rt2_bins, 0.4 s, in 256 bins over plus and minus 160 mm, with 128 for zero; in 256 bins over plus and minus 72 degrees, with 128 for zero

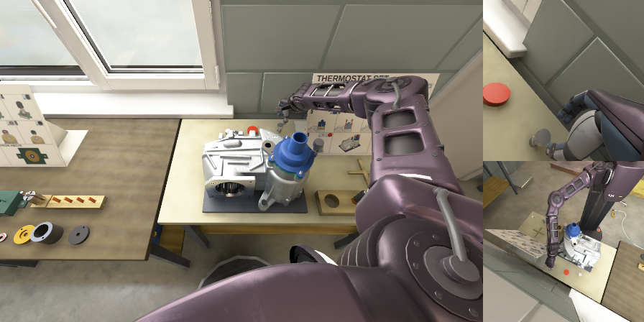R 602 -383 790, 0 0 -100, 98 -18 0, 37, tips 13 14 104, 20 64 105, 5 64 105, -8 34 55, -18 33 50. Base. Head -20 57. Camera 118 -28 1347, 52 -19 -84, -34 -94 0

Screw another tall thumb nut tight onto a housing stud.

0 127 129 123 128 128 128 136 128 128 128 128 128 128 128 128 128 128 128 128 128 128 128 128 128 128 128 128
